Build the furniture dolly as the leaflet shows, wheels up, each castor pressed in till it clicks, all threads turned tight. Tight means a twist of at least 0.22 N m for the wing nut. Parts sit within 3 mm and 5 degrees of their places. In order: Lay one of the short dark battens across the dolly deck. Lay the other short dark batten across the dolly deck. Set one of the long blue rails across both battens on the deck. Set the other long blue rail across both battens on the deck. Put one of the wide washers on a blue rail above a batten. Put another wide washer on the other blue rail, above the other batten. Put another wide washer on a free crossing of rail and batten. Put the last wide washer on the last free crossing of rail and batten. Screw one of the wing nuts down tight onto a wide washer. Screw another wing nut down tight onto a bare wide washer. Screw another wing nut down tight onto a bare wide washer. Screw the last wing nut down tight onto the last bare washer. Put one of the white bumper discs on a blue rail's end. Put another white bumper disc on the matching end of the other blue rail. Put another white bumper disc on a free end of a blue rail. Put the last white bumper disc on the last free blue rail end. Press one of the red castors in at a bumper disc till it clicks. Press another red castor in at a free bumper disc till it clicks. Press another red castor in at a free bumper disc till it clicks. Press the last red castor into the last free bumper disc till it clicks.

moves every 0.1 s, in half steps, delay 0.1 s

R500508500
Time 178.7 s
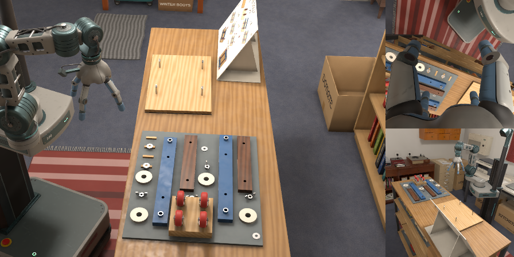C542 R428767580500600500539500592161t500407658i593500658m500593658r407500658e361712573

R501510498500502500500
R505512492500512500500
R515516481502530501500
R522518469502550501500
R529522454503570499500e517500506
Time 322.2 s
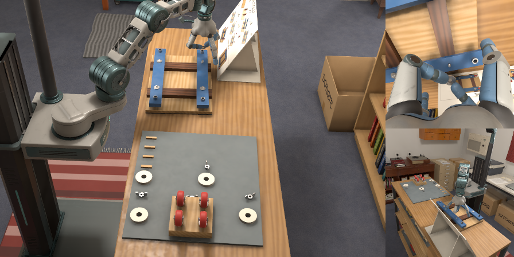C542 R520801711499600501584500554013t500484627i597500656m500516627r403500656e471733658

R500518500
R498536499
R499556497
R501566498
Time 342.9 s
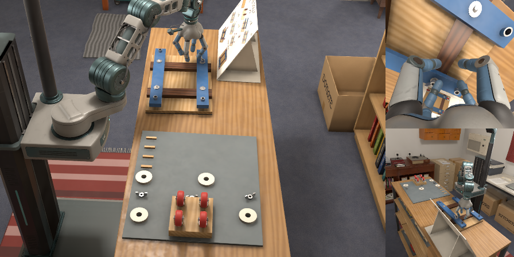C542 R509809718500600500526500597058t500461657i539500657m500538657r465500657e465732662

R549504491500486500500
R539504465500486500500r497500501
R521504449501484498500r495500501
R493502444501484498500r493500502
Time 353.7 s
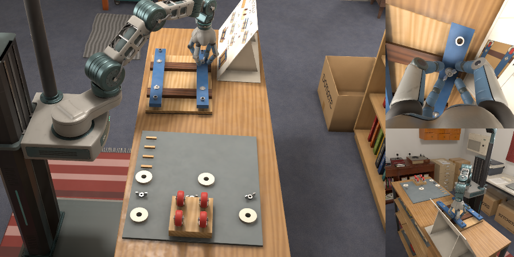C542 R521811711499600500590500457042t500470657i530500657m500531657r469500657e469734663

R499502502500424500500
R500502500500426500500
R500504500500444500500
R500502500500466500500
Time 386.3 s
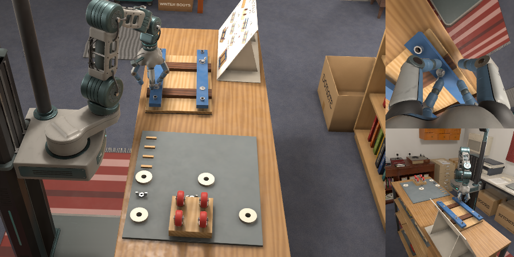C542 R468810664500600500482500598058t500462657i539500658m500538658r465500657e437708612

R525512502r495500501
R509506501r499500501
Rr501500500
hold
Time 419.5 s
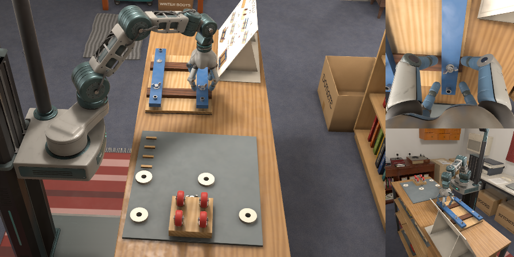C542 R519805661500600500574500433100t500439658i558500659m500558659r441500658e456722628

R478498389500492500500r489500499
R473508371501490503500
R472510369501490503500e464472449
R474510370499490502500
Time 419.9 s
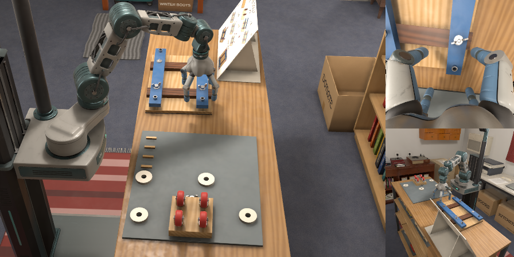C542 R514803637499600501578501438130t500426657i574500658m500574658r426500657e449714617

R471510370499490502500
R473510367499492502500
R475510368499492502500
R473508371499490502500
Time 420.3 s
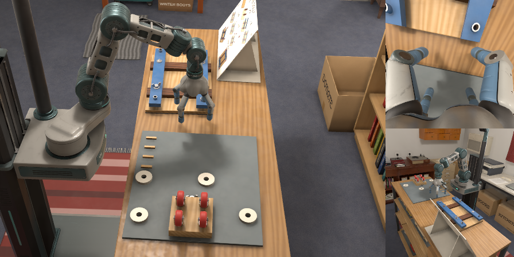C542 R509805609499600502582502443130t500425657i574500658m500574658r426500657e444710607

R473508371499490502500
R472510369499492502500
R472510369499492502500
R474510370499490502500
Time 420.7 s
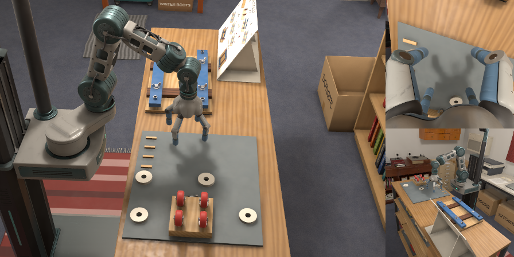C542 R503807581498600502586502449130t500425657i574500658m500574658r426500657e443709598

R474510370499490502500
R473510371499490502500
R472508373499490502500e521508449
R474508377499492502500e522510447
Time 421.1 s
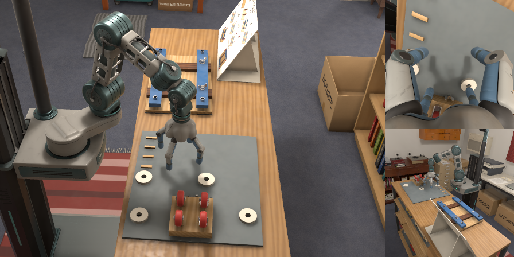C542 R497808554497600502590503456130t500425657i574500658m500574658r426500657e447709587

R477508388499492502500
R484508417500494500500
R490506449
R495504478
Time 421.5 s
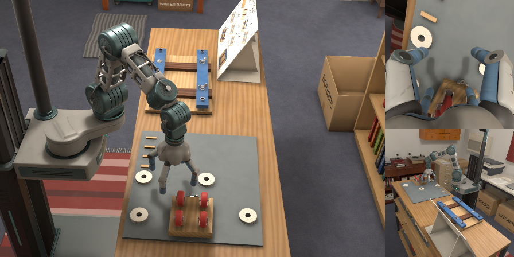C542 R493810533497600503592504461130t500425657i574500658m500574658r426500657e451711576

hold
hold
hold
hold
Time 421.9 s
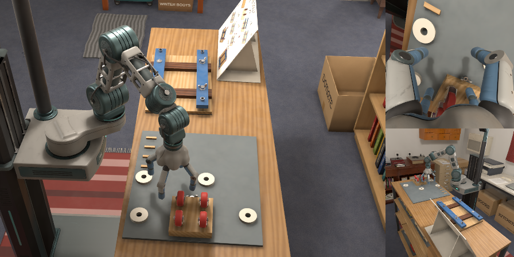C542 R492810531497600502592504461130t500425657i574500658m500574658r426500657e451711576

R500502500
hold
hold
R500516500499498502500
R501532498
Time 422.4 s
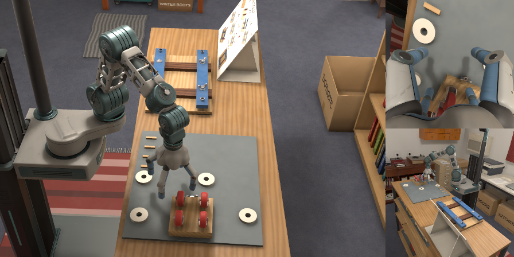C542 R492811531497600502592504461130t500425657i574500658m500574658r426500657e452711576

R501546498
R499548497
R500538500498500499500
R500522500
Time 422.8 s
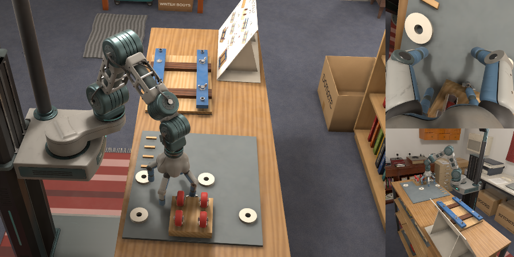C542 R492819531496600501592504462130t500425657i574500658m500574658r426500657e455713572

R500510500
R497506501
R493504503
R486502507
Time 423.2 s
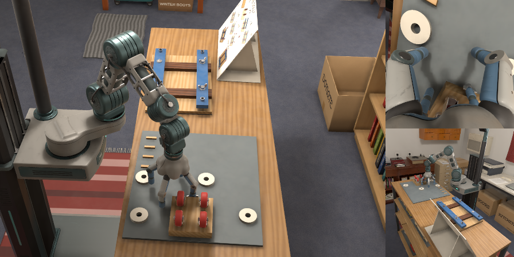C542 R492820531497600501592503462131t500425657i574500658m500575657r426500657e455713573

R474502512
R464502515
R459502516
R459502516m500499500
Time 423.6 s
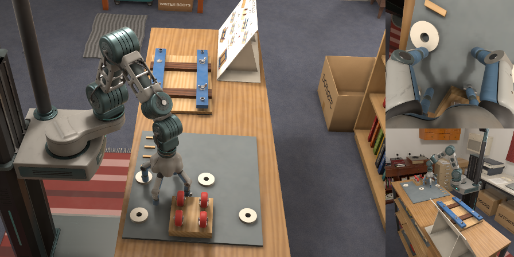C542 R485820534497600501592503462132t500425657i574500658m500576657r426500657e451711576

R458504518m500498500
R458504518
R458502518m500497501
R461502516
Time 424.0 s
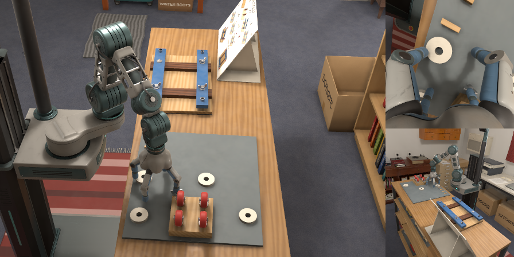C542 R476820538497600501592503462132t500425657i574500658m500576657r426500657e445709581

R471502512m500497501
R480504509
Rm500497500
hold
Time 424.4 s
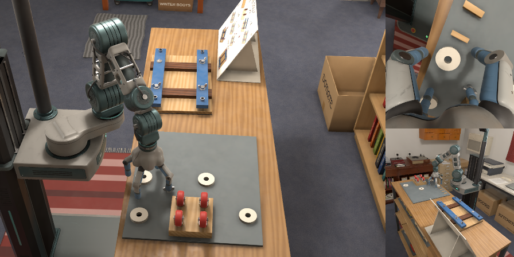C542 R472820540497600501592503462131t500425657i574500658m500576657r426500657e443708583

Rm500496500
Rm500496501
R497500501t500507501i495500500m500497501r507500501
R497488501t500514500i489500499m500499500r513500500
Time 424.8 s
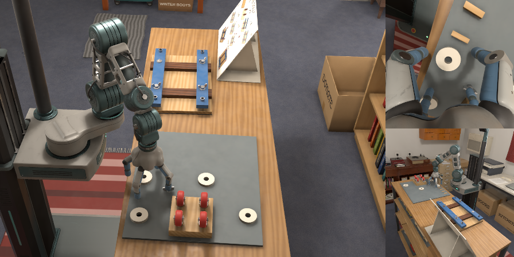C542 R472820540497600501592503462129t500427657i574500658m500575657r427500657e443708583

R500474500t500513500i489500500
R503458499t500512500i488500500r511500500
R504452498500502500500t500512500i488500500r512500500
R507452497500504500500t500512500i488500500r512500500
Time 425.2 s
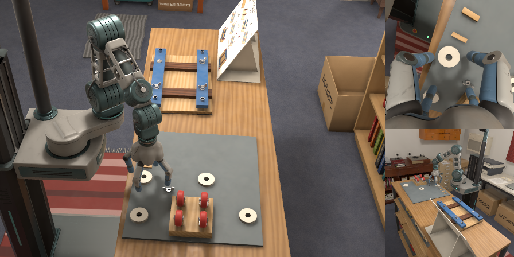C542 R472812540497600501592503461111t500444657i559500658m500574657r441500658e439707588

R510456495500504500500t500512500i488500500r512500500
R512458496500504500500t500512500i488500500r512500500
R510458495500504500500t500512500i488500500r512500500
R510456495500506500500t500505500i488500500r511500500
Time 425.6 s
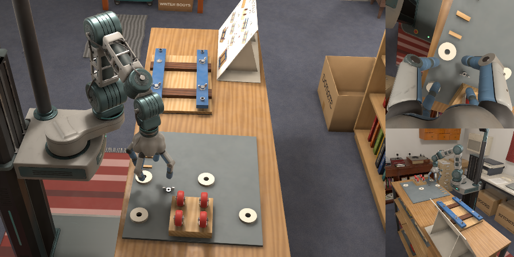C542 R474802539497600500591503458096t500460657i545500658m500574657r456500658e437707591

R512458496t500504500i495500500r506500500
R512458496500504500500i495500500r504500500
R510458495501506498500t500504499i496500499m500493501r504500499
R513460494501508498500t500501500i497500500m500494500r501500500
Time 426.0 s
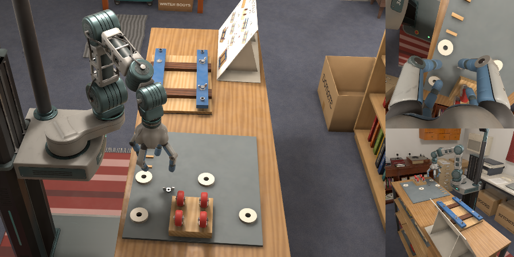C542 R476792538497600500589503455090t500464657i538500657m500573657r463500658e436707592

R516462494500508500500i499500500m500488500
R523476491498510499500m500488500
R529494488499512497500t500499500m500488500
R528518489501512498500m500488500
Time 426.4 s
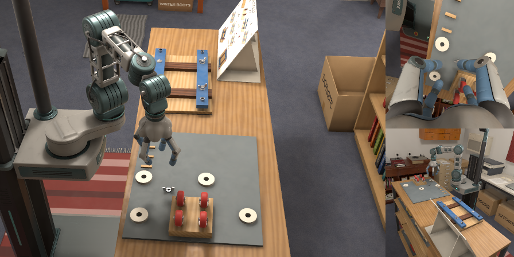C542 R481786536498600500585502448077t500464657i536500657m500560658r463500658e438707590

R523536491500510500500m500488500
R516546494498508499500m500488500
R513546494498506499500m500488500
R512546496499506497500m500488500
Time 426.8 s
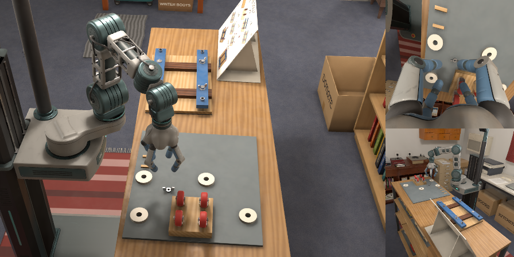C542 R485795534498600500582501443064t500463657i536500657m500546658r463500658e442707586

R512548496499506497500t500502499i497500499m500498499r504500499
R510548495498506499500t500506499i492500498m500496499r509500498
R510546495500506500500t500501500i499500500r502500500
R509540496t500502500i496500499m500492499r504500499
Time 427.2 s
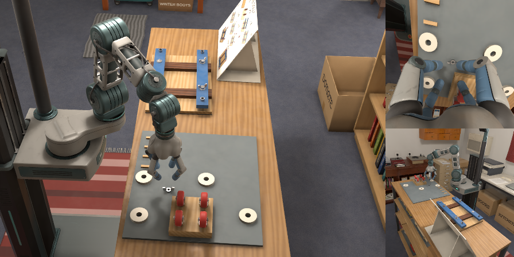C542 R487804533499600500579501439054t500467657i532500656m500540657r469500657e445708582

R508532498499504497500t500496501i504500501m500497501r495500501
R506520499t500497501i504500501
hold
hold
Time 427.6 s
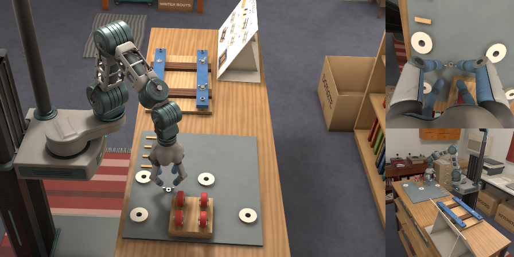C542 R489809533500600500578500437054t500464658i536500657m500537658r464500657e447709580

hold
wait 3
R503516499500504500500t500505500i490500500m500489500r510500500
R503532499499510502500
R503550499501512503500t500506500i495500500m500494500r505500500
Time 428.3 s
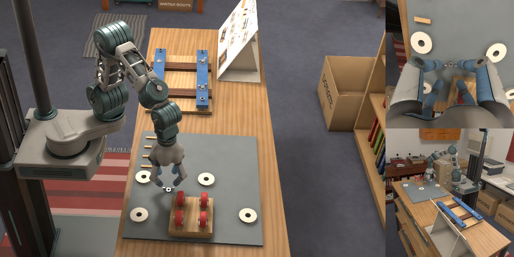C542 R489810533500600500577500436047t500466658i532500658m500532658r468500658e448710579

R504558500500508500500t500506500i496500500m500496500r504500500e520516484
R503548499501504498500t500503500i499500500r501500500
R499532502t500503499i494500498m500493498r506500498
R498516499t500501500i499500500m500499500r501500500
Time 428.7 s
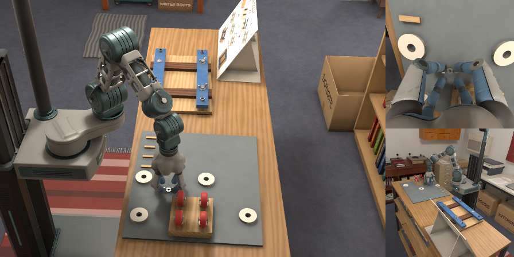C542 R490820533499600500573501432035t500472658i527500657m500526658r473500657e452712575

Rt500502500m500501500
R500502500
hold
Rt500505500i495500500m500495500r505500500
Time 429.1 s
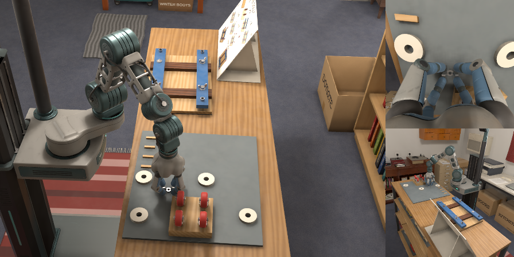C542 R489822533500600500573500432033t500474657i526500657m500526658r474500657e452713575

hold
Rt500505500i495500500m500495500r505500500
Rt500505500i495500500m500495500r505500500
Rt500505500i495500500m500495500r505500500
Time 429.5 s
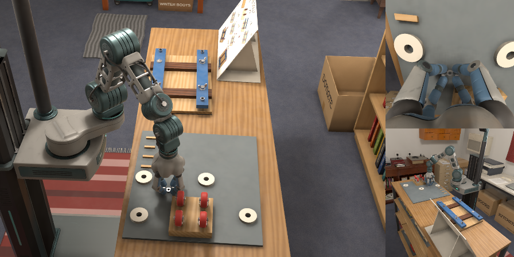C542 R489822533500600500573500432021t500480658i520500657m500520658r480500657e452713575

Rt500505500i495500500m500495500r505500500
Rt500505500i495500500m500494500r505500500
Rt500505500i495500500m500494500r505500500
Ri495500500m500494500r503500500
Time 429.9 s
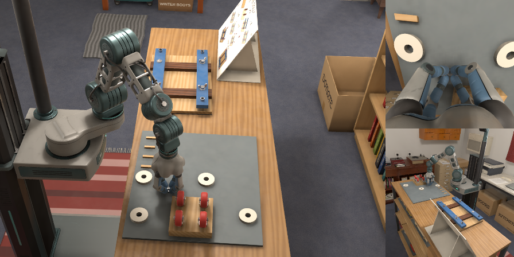C542 R489822533500600500573500432010t500486658i515500658m500515658r485500658e452713575

Rt500502499i497500498m500496498r504500498
Rt500504497i494500496m500494496r506500496
hold
Ri495500497m500495497r505500497
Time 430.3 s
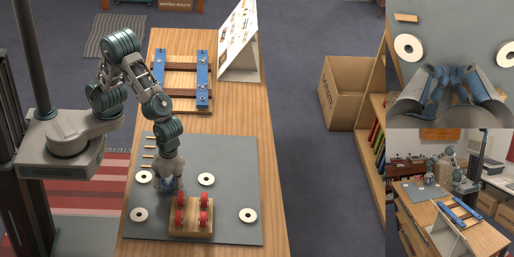C542 R489822533500600500573500432007t500487657i514500657m500513658r486500657e452713575

Rt500503499i496500498
hold
R500500500
R500486500
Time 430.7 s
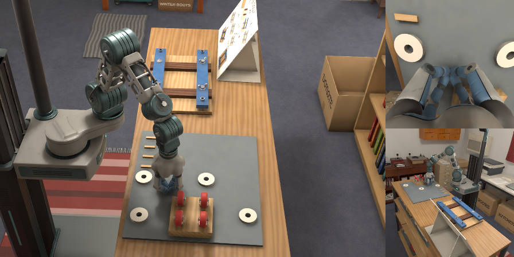C542 R489821533500600500573501432008t500487657i514500657m500513657r486500657e452713575

R501470506500498500500
R503454528500488500500
R508446558500474500500
R511444590500460500500
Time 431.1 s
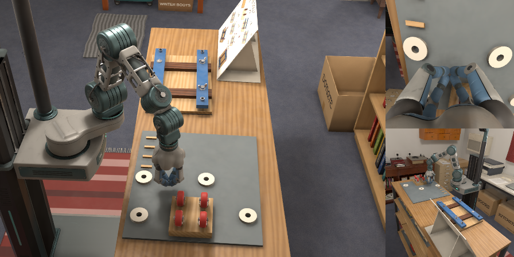C542 R490812539500600500579500439008t500487657i514500657m500513657r486500657e447710582

R512450615499450502500
R510460625499444502500
R507472630502440501500
R504486631502438501500
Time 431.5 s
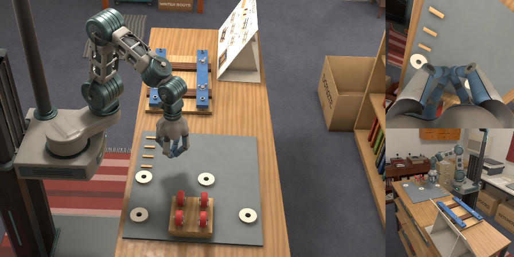C542 R492803565500600499597500475008t500487657i514500657m500513657r486500657e437707598

R500496633502438501500
R498500634502440501500
R496500633502440501500
R496500633502438501500e473500535
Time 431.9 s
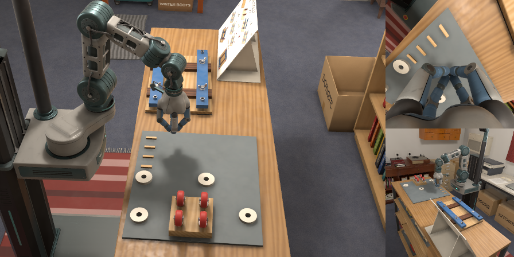C542 R492802593499600499598501520008t500487657i514500657m500513657r486500657e429707606

R495502634502438501500
R492500635503440499500
R492498632503440499500
R488498630502438501500
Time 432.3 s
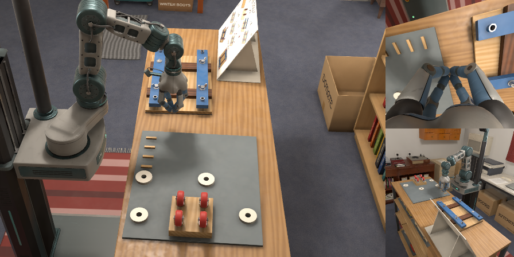C542 R490801622499600499579501561008t500487657i514500657m500513657r486500657e426707613

R486498633502438501500
R484496632503438499500
R483494631503440499500
R481492630502440501500e509512549
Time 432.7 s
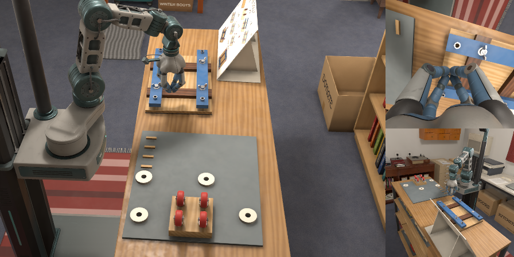C542 R487800650499600499543501590008t500487657i514500657m500513657r486500657e428709620

R480492632502440501500
R475492631503438499500
R475492629503438499500
R473490628502440501500
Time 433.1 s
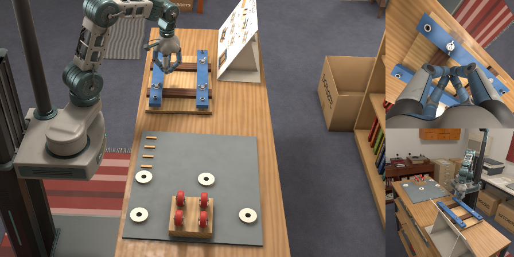C542 R482798679499600499499501600008t500487657i514500657m500513657r486500657e432713633

R470490628502442501500
R470492621503444499500
R471492609503448499500
R477494580503462499500
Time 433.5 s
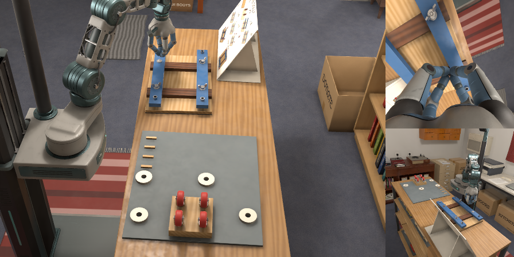C542 R475795705499600498458501591008t500487657i514500657m500513657r486500657e435721647

R487496551502476501500
R495498523502488501500
hold
hold
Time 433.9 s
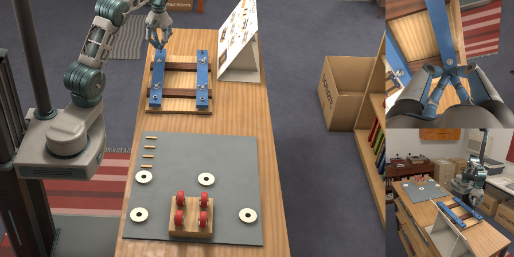C542 R473794712499600499448501585008t500487657i514500657m500513657r486500657e436724651

hold
hold
hold
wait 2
R498520499501502498500
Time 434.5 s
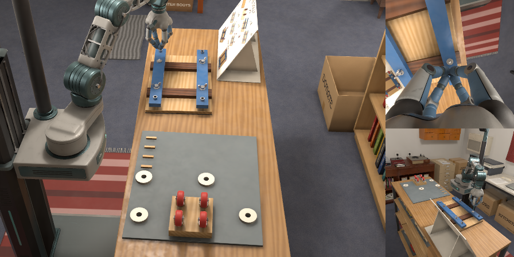C542 R473794712499600499448500585008t500487657i514500657m500513657r486500657e436724651

R498540499t500504498i497499499m499495497r504499498e490502505
R498556499
R500562500
R501548498
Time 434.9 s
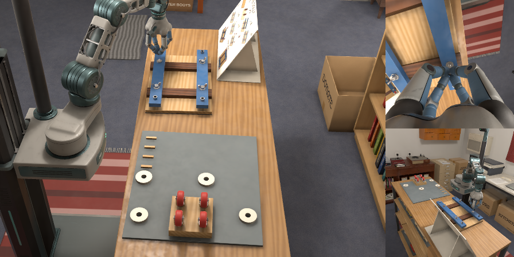C542 R473805712500600500449500586006t500487657i514500657m500512657r486500657e436725652

R499528497i496499498m499497499r504499498
R498516499501500498500
R500512500501502498500
R500510500500512500500
